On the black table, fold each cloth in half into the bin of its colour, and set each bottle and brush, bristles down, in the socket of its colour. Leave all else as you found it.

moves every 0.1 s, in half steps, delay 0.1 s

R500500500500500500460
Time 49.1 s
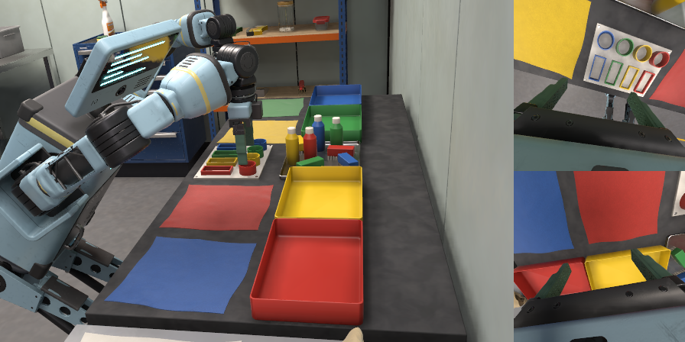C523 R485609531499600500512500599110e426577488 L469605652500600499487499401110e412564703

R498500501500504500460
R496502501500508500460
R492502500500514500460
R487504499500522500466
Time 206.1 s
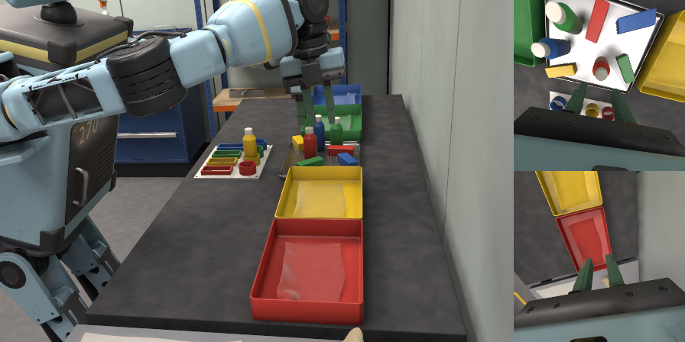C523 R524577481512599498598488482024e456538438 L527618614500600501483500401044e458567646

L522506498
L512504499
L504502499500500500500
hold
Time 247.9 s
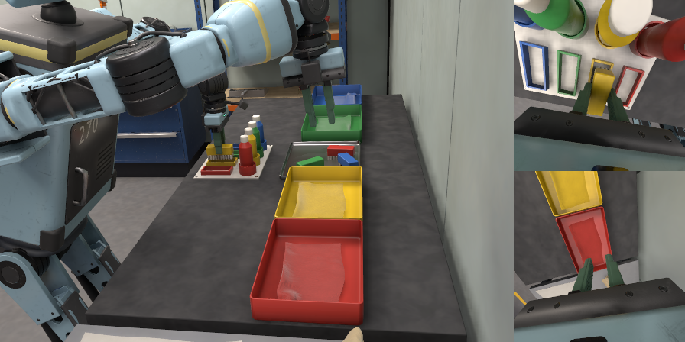C523 R524577481512599498598488482024e456538438 L462639623500600500482500402029e412555673

L501504502
L501504502
L501506502
L500510500
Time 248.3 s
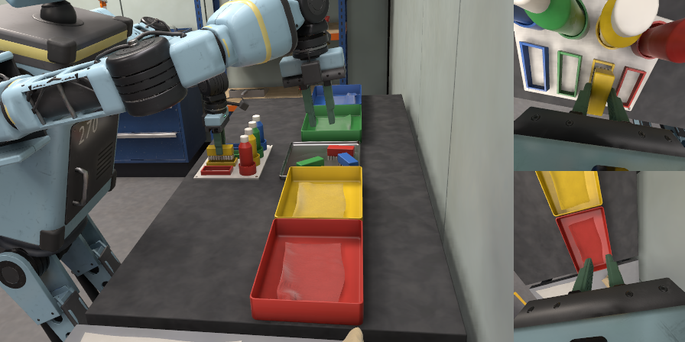C523 R524577481512599498598488482024e456538438 L462641623500600500482500402029e412555673

L500512500
L500510500
L499506498
hold
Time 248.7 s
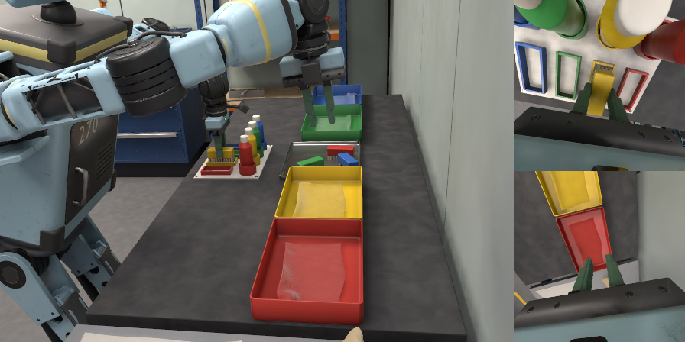C523 R524577481512599498598488482024e456538438 L462643623500600500482500402029e413556673

L500500500
hold
L500502500
L500510500
L500518500
L500514500
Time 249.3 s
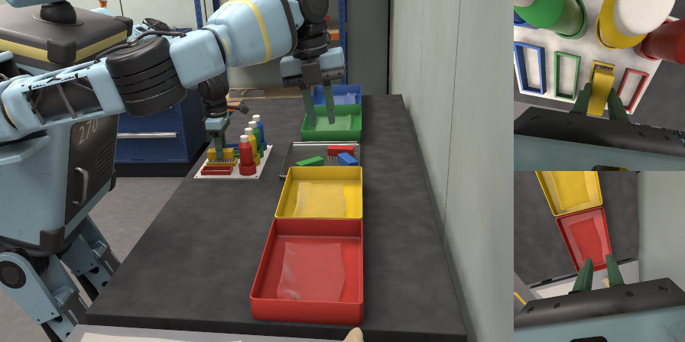C523 R524577481512599498598488482024e456538438 L462644623500600500482500402029e413556673

hold
hold
L498500501500500500515
hold
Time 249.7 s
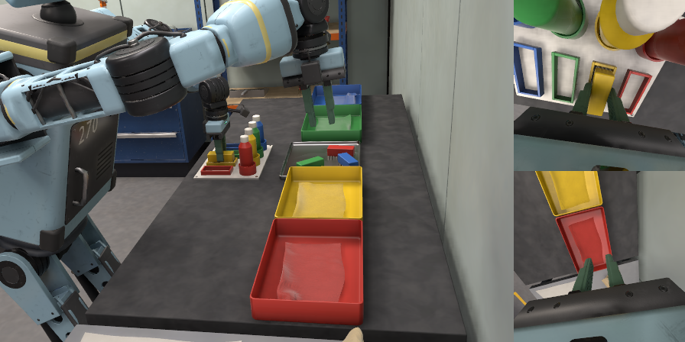C523 R524577481512599498598488482024e456538438 L462645623500600500482500402029e414557673

L500500500
hold
hold
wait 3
L500486500
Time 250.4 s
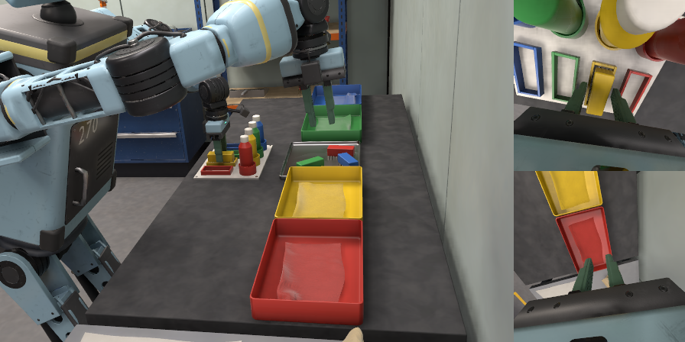C523 R524577481512599498598488482024e456538438 L462645623500600500482500402044e414557673

L500470500
L500454500
L502438499
L510424499500498500500
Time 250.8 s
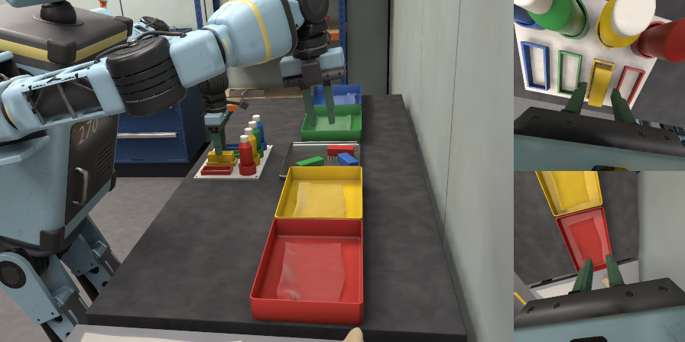C523 R524577481512599498598488482024e456538438 L462636623500600500482500402044e411553674

L519418495500496500500
L532422489500490500500
L549432484500484500500
L566456477501476502500
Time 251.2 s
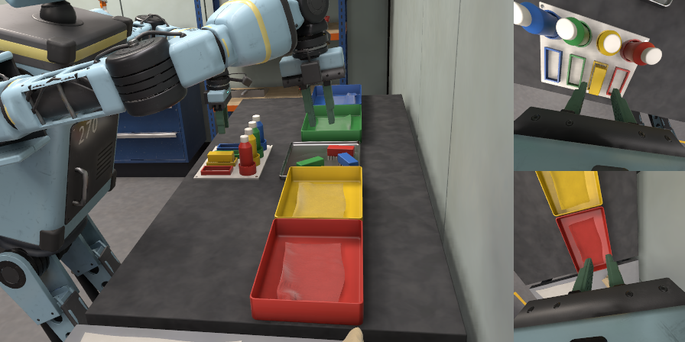C523 R524577481512599498598488482024e456538438 L467620622500600500487500401044e411552674

L577476470500470500500
L584488466500468500500
L585496463502468499500e585540463
L585504461502470499500
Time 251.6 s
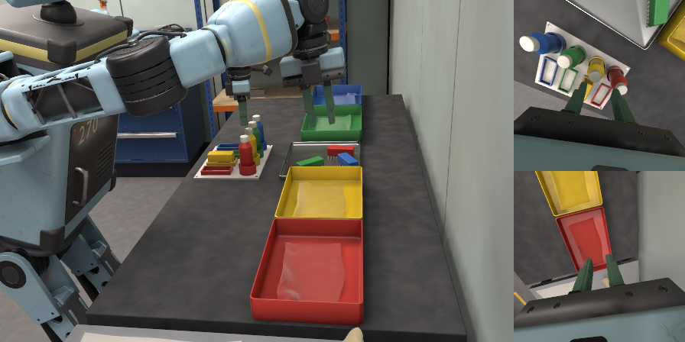C523 R524577481512599498598488482024e456538438 L486615614499600500512500401044e431563667

L583508464499472498500
L581516464499472498500
L581520464501472498500
L579526463502476499500
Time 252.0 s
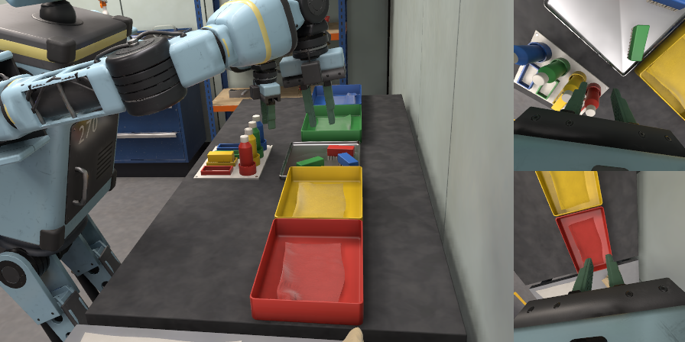C523 R524577481512599498598488482024e456538438 L505618606500600500534500406044e447570656

L578530466500482500500
L576538468499488498500e553518444
L570546470499490498500e547516445
L556550476499492498500
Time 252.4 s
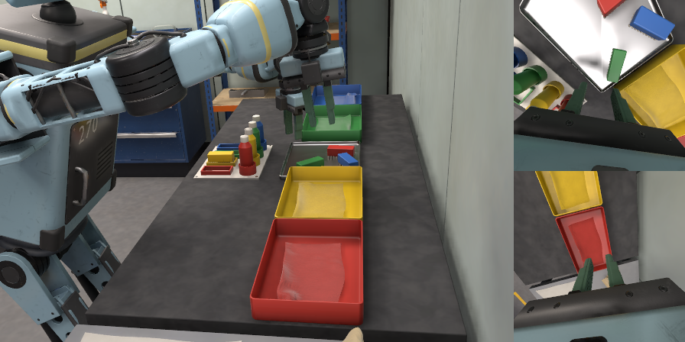C523 R524578481512599498598488482024e456538438 L519625599499600500543501410044e457574646

L541550484501494498500
L524544491
L515534494
L508518498
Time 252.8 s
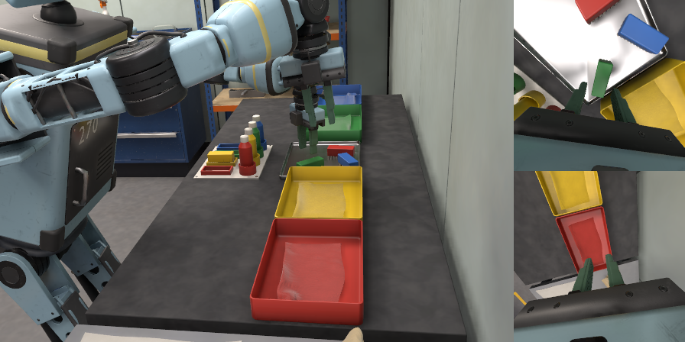C523 R524577481512599498598488482024e456538438 L528635596500600501547501412044e463579636

hold
hold
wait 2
L500514500
L501526502
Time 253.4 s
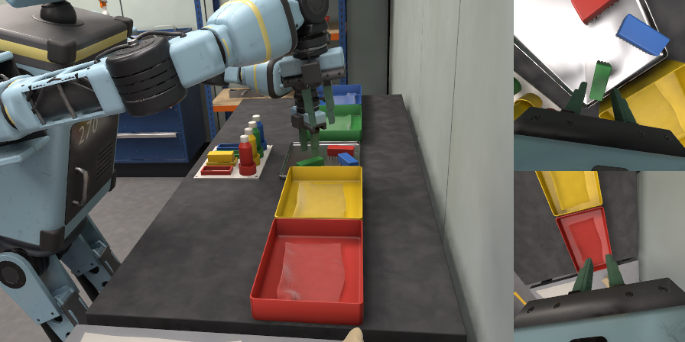C523 R524577481512599498598488482024e456538438 L528636596500600501547500412044e463580636

L501532502498502501500
L501530502
L501532502
L500530500
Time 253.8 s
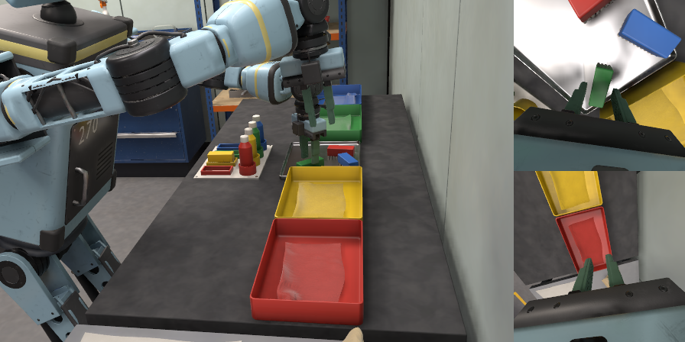C523 R524577481512599498598488482024e456538438 L528642596500600500546500411044e462582635

L500518500
hold
hold
L500500500500500500493
hold
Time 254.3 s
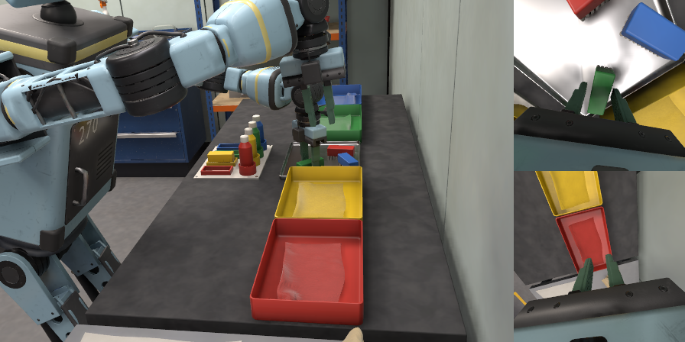C523 R524577481512599498598488482024e456538438 L528646596500600500546500411044e462583635

hold
L500500500500500500493
hold
L500500500500500500493
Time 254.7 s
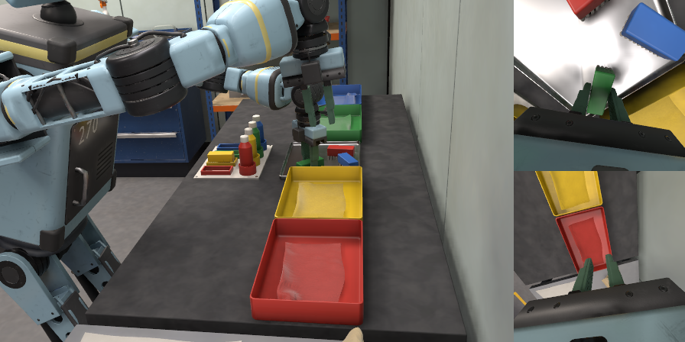C523 R524577481512599498598488482024e456538438 L528646596500600500546500411030e462583634

hold
hold
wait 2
L500488500
L500476500
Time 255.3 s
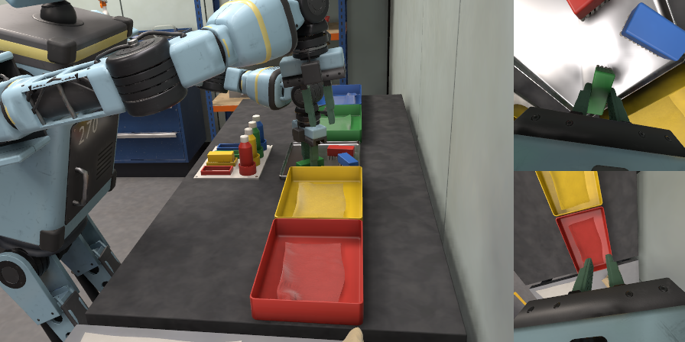C523 R524577481512599498598488482024e456538438 L528646596500600500546500411029e462583635

L502460499
L501448502500502500500
L493440506500508500500
L482438511500514500500e493468527
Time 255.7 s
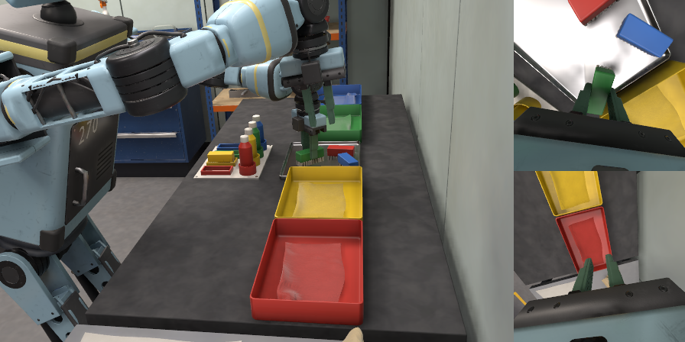C523 R524577480512599498598488482024e456538438 L528635597500600500544500410029e462579637

L469436517500516500500
L457438525501518502500
L449442531501518502500
L443448535501518502500
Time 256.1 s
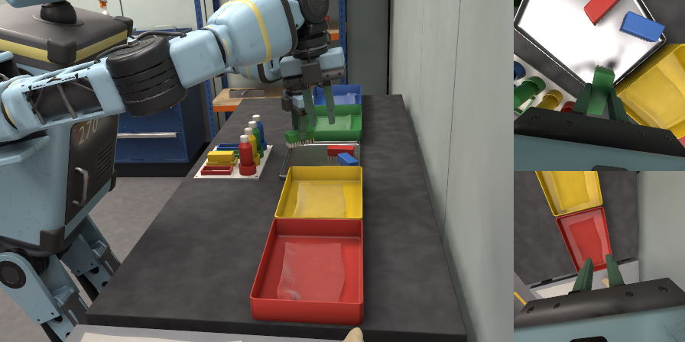C523 R524577481512599498598488482024e456538438 L520623601500600500533500405029e459574644

L443460535498518501500
L443470535498518501500
L444478537501518502500
L444484539501520502500
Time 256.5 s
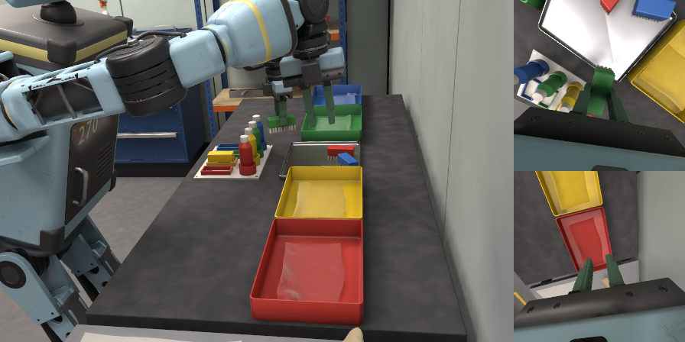C523 R524577481512599498598488482024e456538438 L506614610500600500518500402029e446568657

L443488541501522502500
L442490544500524500500
L438492545500524500500
L438494547501522502500
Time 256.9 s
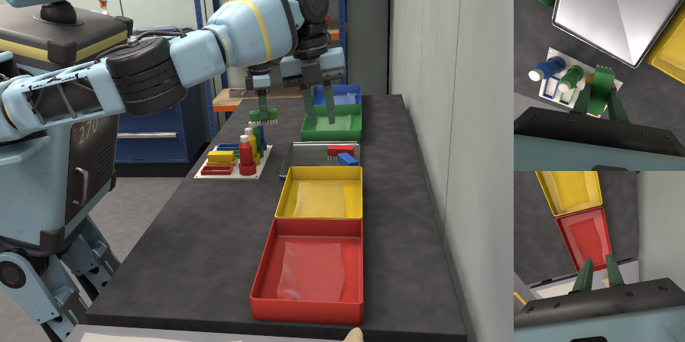C523 R524577481512599498598488482024e456538438 L493612619500600500500500400029e433563666

L438498547501518502500
L438500547498514501500
L437504549498512501500
L438508551501510502500
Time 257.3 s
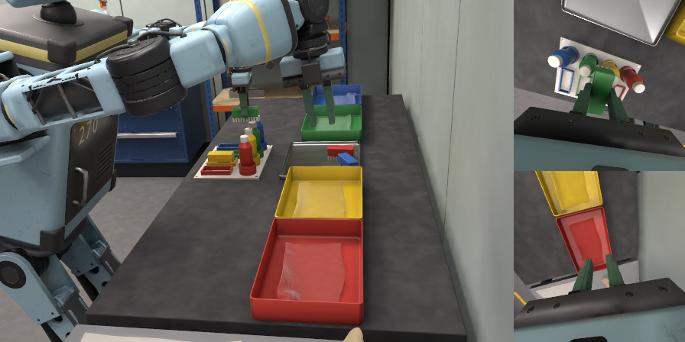C523 R524577481512599498598488482024e456538438 L480612630500600500488500401029e416554673

L442514544501510502500
L451520533500510500500
L461534524e455482504
L468552518
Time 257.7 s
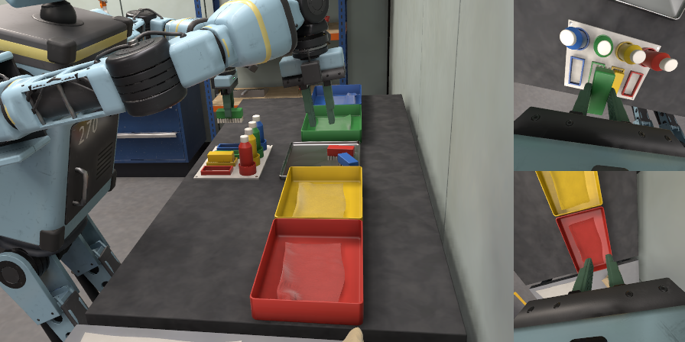C523 R524577480512599498598488482024e456538438 L468617637500600500482500402029e403547674

L478566510
L483578507
L490570503
L494556500
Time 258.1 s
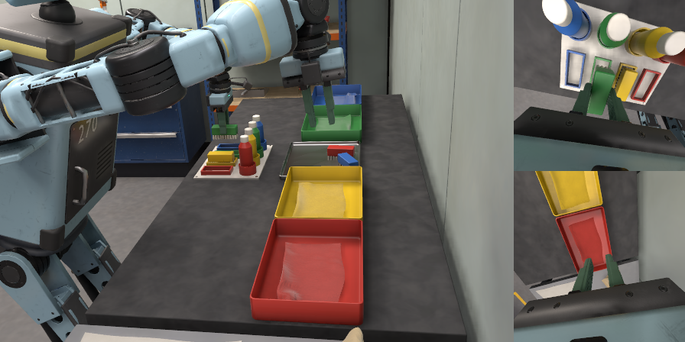C523 R525578481512599498598488482024e456538439 L465633639500600500482500402029e404548674

L498540501
L500528500
L500514500
L500504500
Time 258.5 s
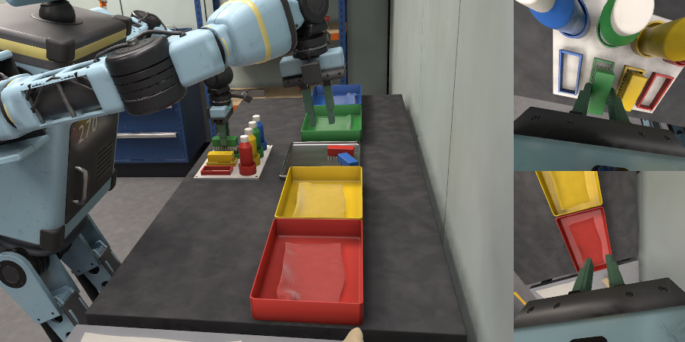C523 R524577481512599498598488482024e456538439 L465639639500600500482500402029e406550674

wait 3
L500500500
L500502500
L500504500500502500500
L498504501
L498506501
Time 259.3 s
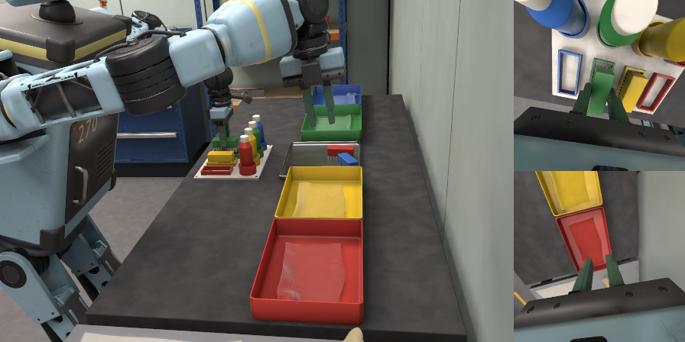C523 R524577481512599498598488482024e456538439 L465640639500600500482500402029e406550674

L500510500
L500512500
L500510500
hold
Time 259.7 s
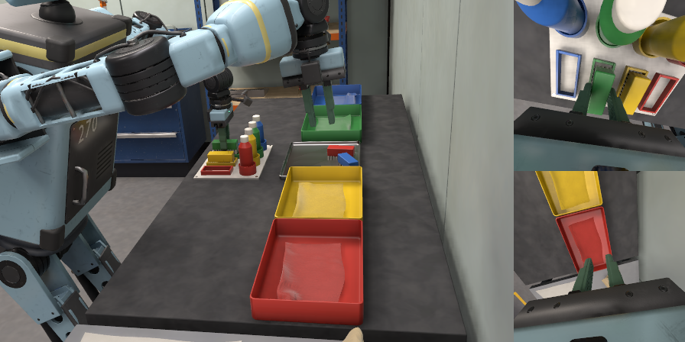C523 R524577481512599498598488482024e456538439 L464642639500600500482500402029e407551674

L499504498
hold
hold
L499516498
L499524498
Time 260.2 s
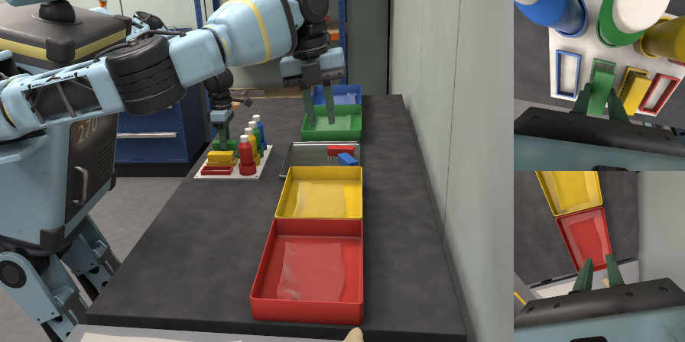C523 R524577481512599498598488482024e456538439 L464642639500600500481500402029e407551674

L498520501
L498512501
hold
hold
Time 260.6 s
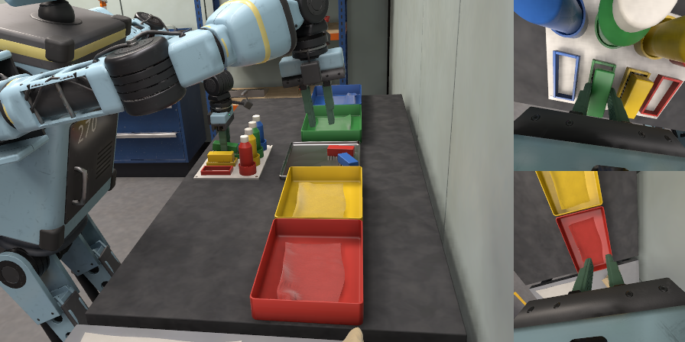C523 R524578480512599498598488482024e456538439 L464644639500600500481500402029e408551674

L498504501
L500498500500502500500
L501494498499510496500
L505494495498518492500
L504496493498514492500
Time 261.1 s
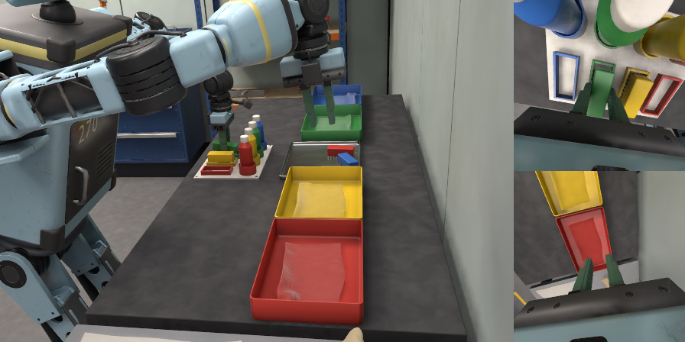C523 R525577481512599498598488482024e456538439 L465643639502600500477501403029e407550674

hold
hold
hold
hold
L503498495498494499500
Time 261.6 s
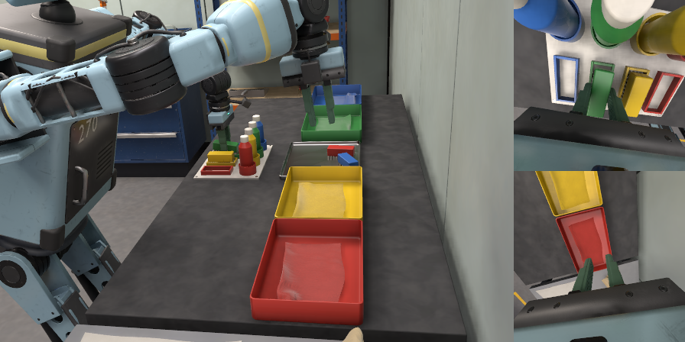C523 R524577481512599498598488482024e456538439 L465643639504600500474501403029e406550674

L504498499498486499500
L502498501498488501500
hold
hold
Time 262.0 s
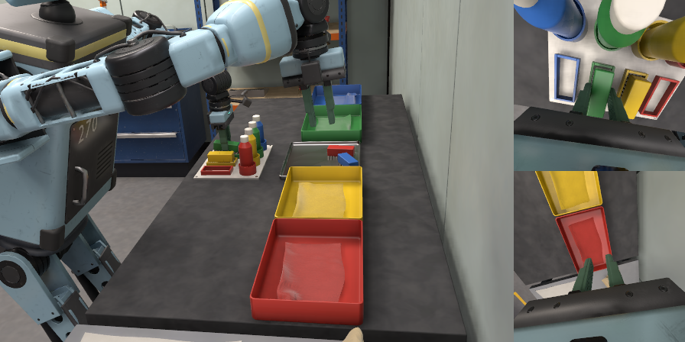C523 R524577480512599498598488482024e456538438 L465643639504600499481500402029e406550674

hold
hold
L500502500499500498500
L498504501498500494500
L496506501498500492500
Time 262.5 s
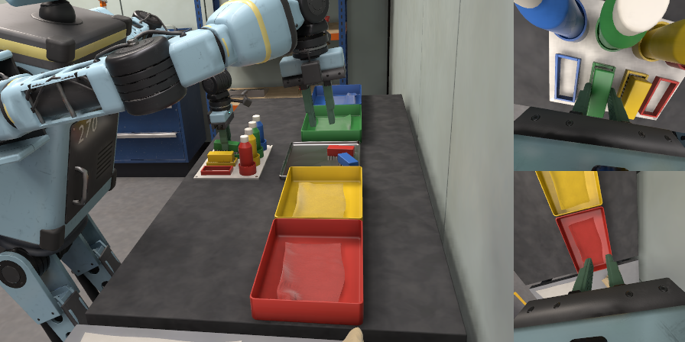C523 R524577481512599498598488482024e456538438 L466643639505600499481500402029e406550674

L498506501498500492500
L498506499498500492500
L498504499498500492500
L498504501500500492500
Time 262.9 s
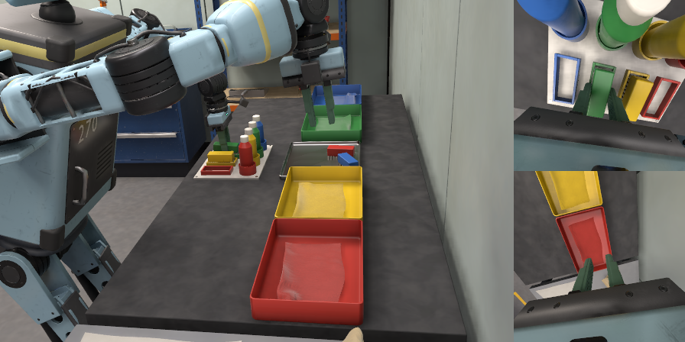C523 R524577481512599498598488482024e456538439 L465645639512599497481500402029e404548674

L498504501500500494500
L500502500499500496500
L500500500
hold
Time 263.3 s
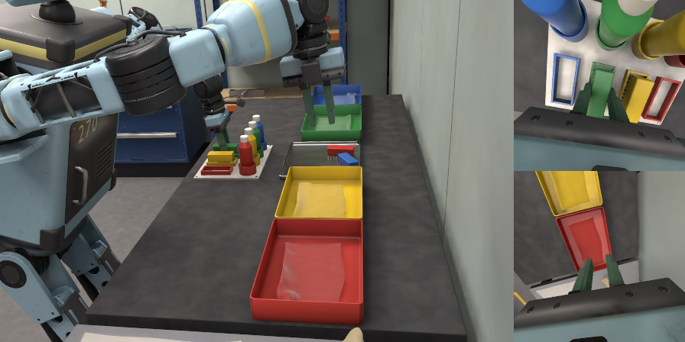C523 R524577481512599498598488482024e456538439 L465645639516599497481500402029e403547674

hold
L500500500500500500515
hold
hold
